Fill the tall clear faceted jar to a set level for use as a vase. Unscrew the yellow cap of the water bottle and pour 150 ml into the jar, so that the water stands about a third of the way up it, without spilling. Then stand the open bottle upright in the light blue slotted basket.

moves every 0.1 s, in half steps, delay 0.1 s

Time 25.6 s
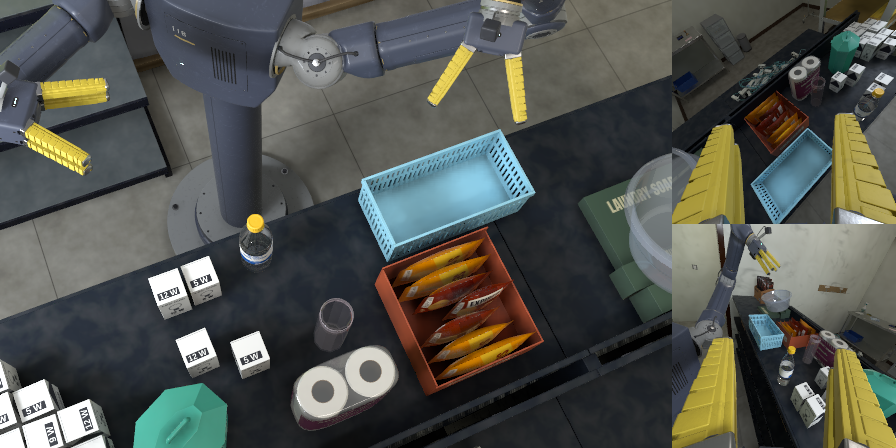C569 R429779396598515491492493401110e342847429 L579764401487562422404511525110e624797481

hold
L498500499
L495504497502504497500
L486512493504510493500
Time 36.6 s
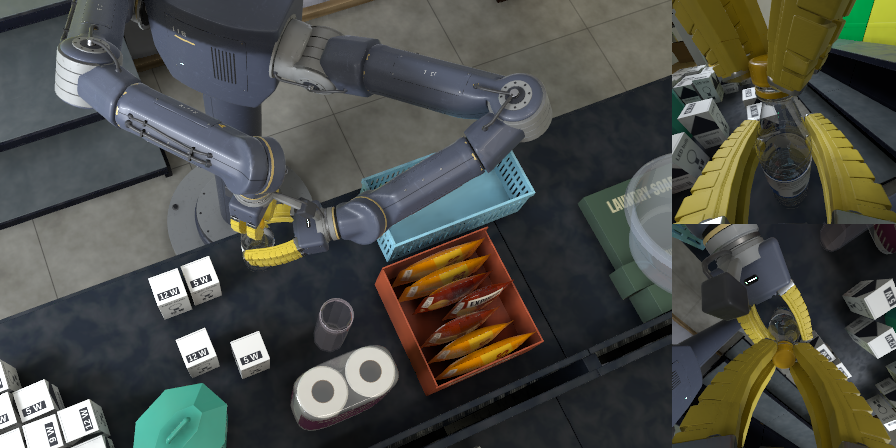C569 R491825376500600500479500402017e421781424 L487847375404526487487499599054e610796424

R499504502502398501500e499504497
R500504500502400501500
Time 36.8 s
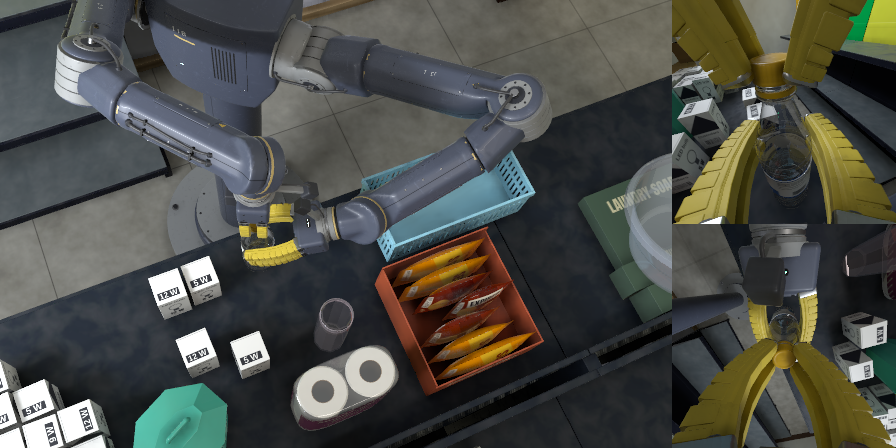C569 R491825376500600500507500400017e421781424 L487847375404526487487499599054e610796424

R500506500502400501500
R499506502500400500500
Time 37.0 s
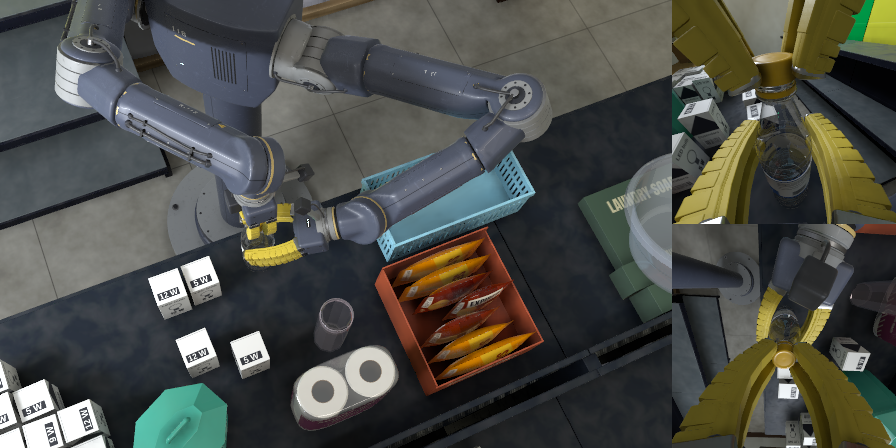C569 R491825376501600500543500410017e421782424 L487847375404526487487499599054e610796424

R499506502500398500500
R500506500501398503500
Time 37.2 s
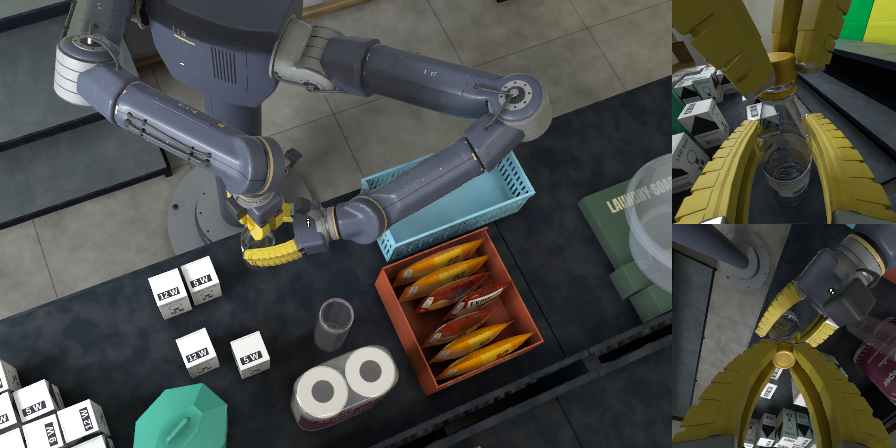C569 R491825376501600500573499431017e420781424 L487847375404526487487500599054e610796424

R500504500501406503500
R500500500501442503500
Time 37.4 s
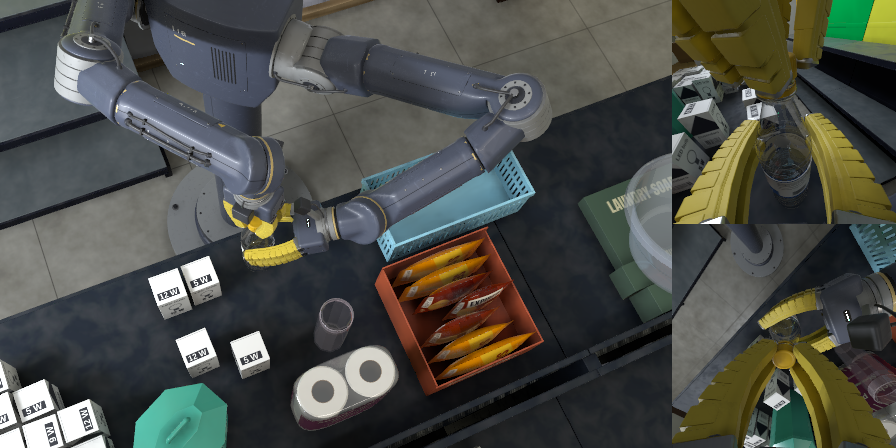C569 R491825376500600500593500463017e421781424 L487847375404526488487499599054e610796424

R499494502500478500500
R499484502500496500500
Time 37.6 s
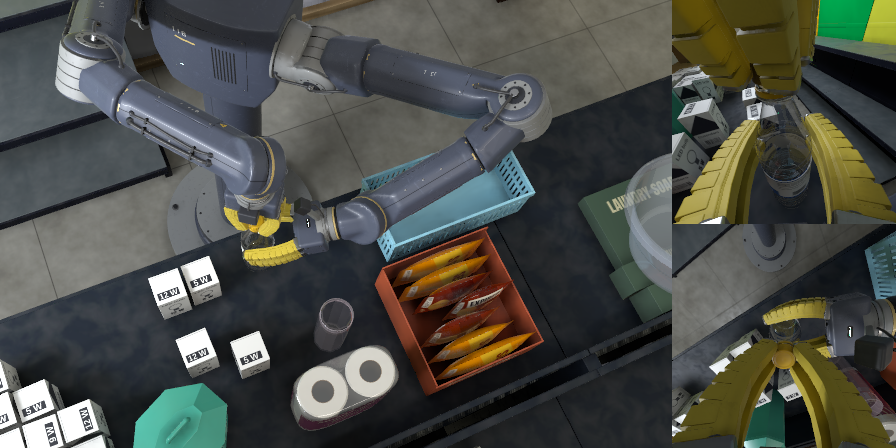C569 R491825376500600500598500479017e421780425 L487847375404526488487499599054e610796424

R500478500
R500476500
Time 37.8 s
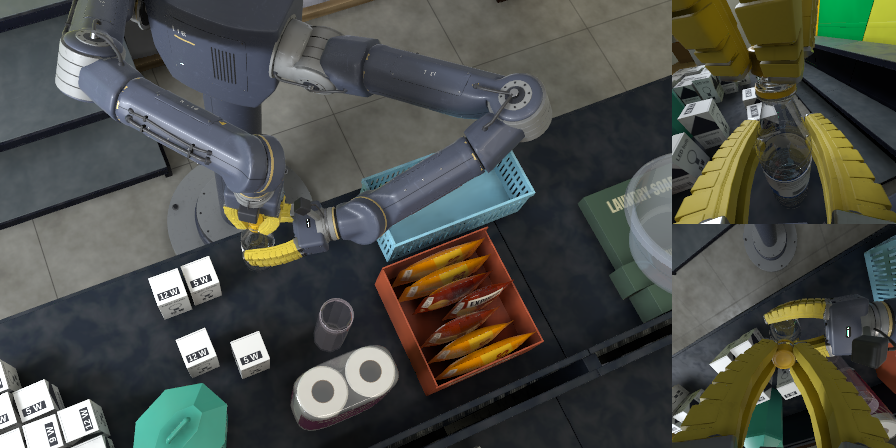C569 R491823376500600500598500480017e422779425 L487847375404526488487500599054e610796424

R500476500
R500484500
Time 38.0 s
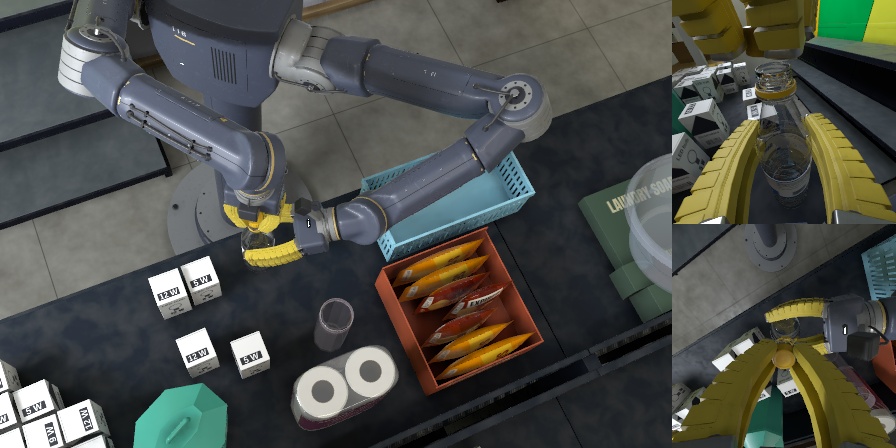C569 R491821376500600500598500480017e423778426 L487847375404526488487499599054e610796424

hold
hold
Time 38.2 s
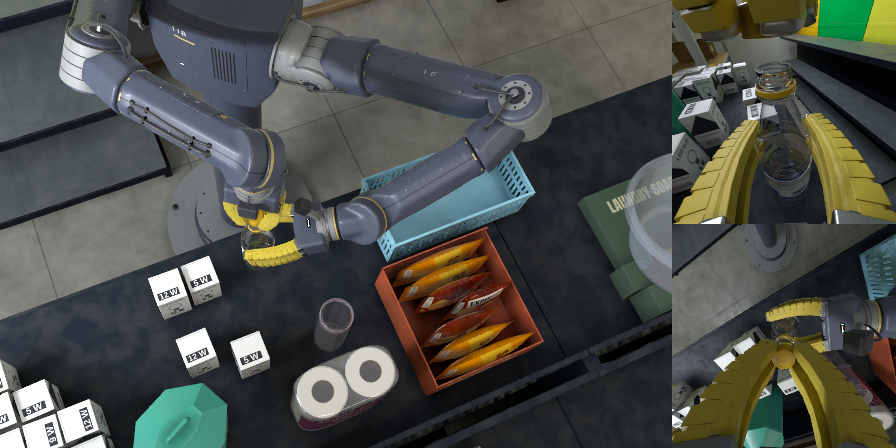C569 R491819376500600500598500480017e424777427 L487847375404526488487500599054e610796424

hold
R484500494500502500500
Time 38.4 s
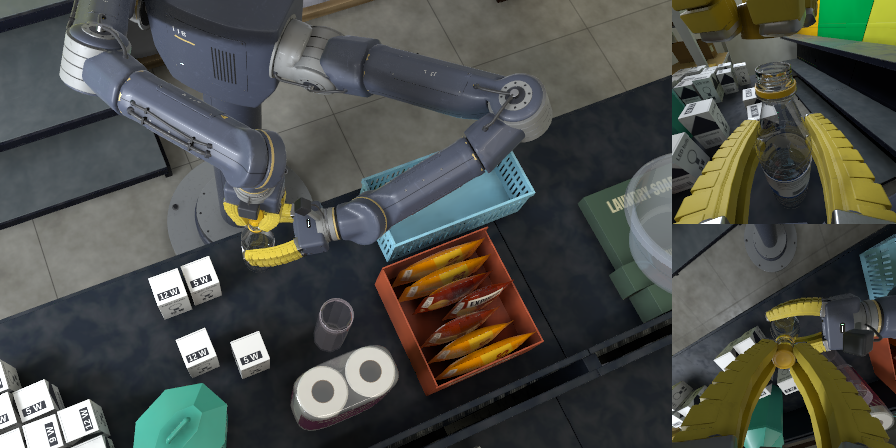C569 R491819376500600500598500480017e424777427 L487847375404526488487499599054e610796424

R467502485500504500500
R440502475500506500500
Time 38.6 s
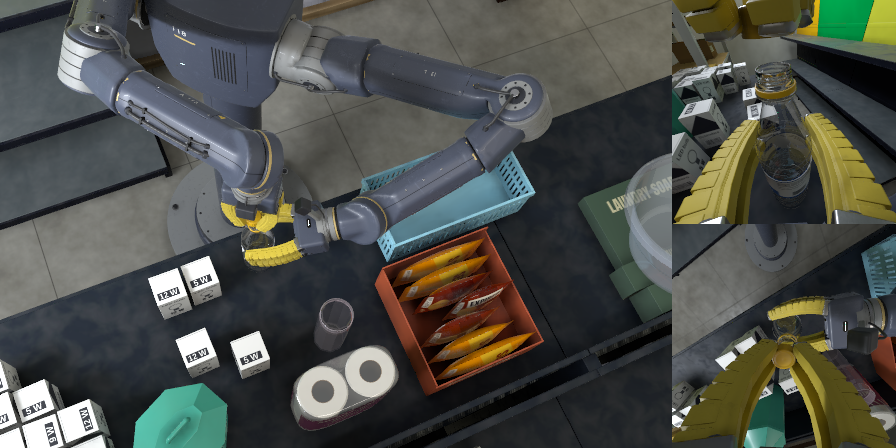C569 R489819375500600500598500479017e423777427 L487847375404526488487499599054e610796424

R418504465500510500500
R402502459500512500500
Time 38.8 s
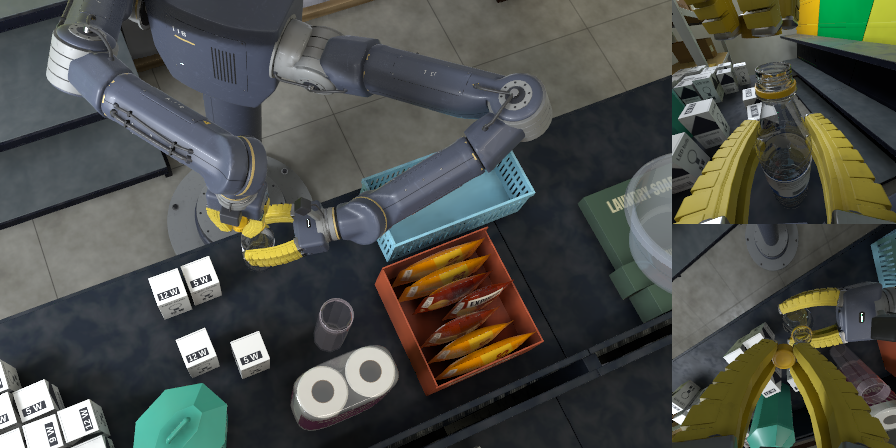C569 R482820372500600500597500476017e419777426 L487847375404526488487500599054e610796424

R394504456500512500500
R394504456500512500500
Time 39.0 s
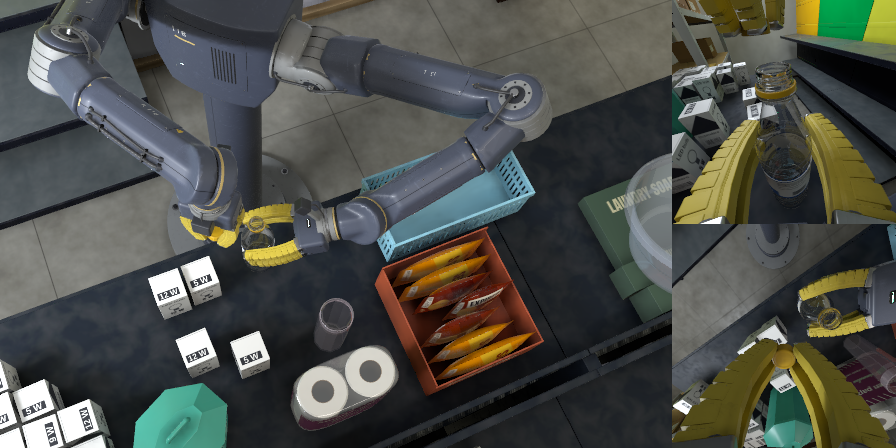C569 R471820367500600500596500472017e411778426 L487847375404526488487499599054e610796424

R396504455500512500500
R396504455501512503500
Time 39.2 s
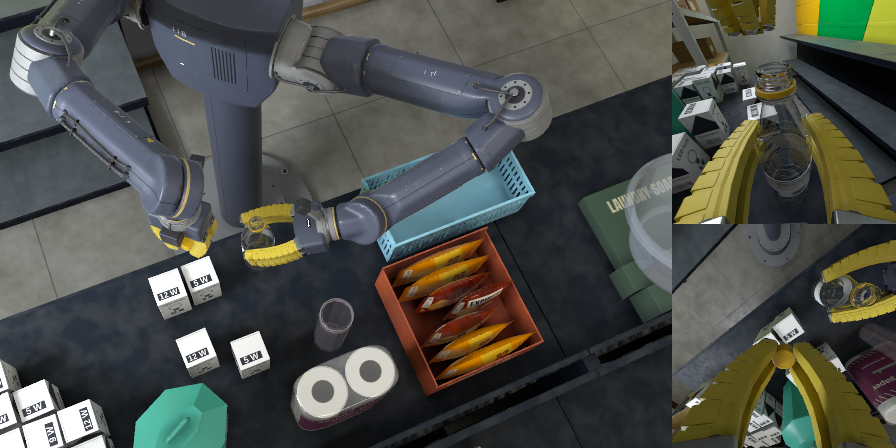C569 R460820362501600500594499467017e404778425 L487847375404526488487500599054e610796424

R396504455501512503500
R399504457499512502500
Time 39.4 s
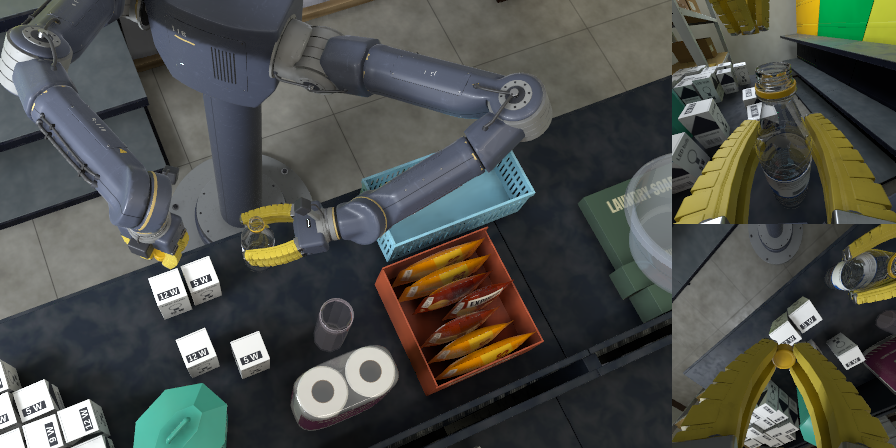C569 R448821357500600501593500463017e399779425 L487847375404526488487499599054e610796424

R399508457499512502500
R415528465499510502500
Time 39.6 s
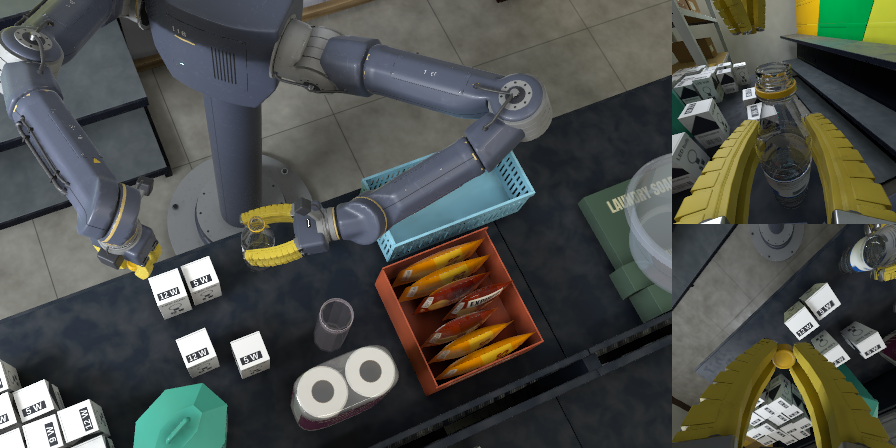C569 R437821353500600500591500459017e395780425 L487847375404526488487499599054e610796424

R438550474500506500500e454536486
R463578483499504502500
